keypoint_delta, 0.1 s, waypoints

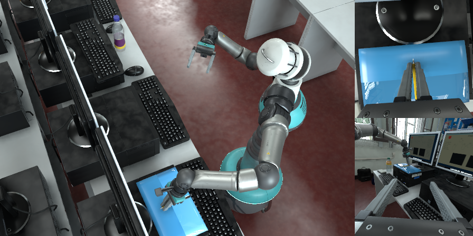R 134 1322 1180, -30 7 -95, -95 -4 30, 80. L -10 1436 556, -33 94 -9, -42 -7 90, 7. Camera 2374, 2 83 56, 100 -3 0

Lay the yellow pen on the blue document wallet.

R500500500 L501500501501501492494499505
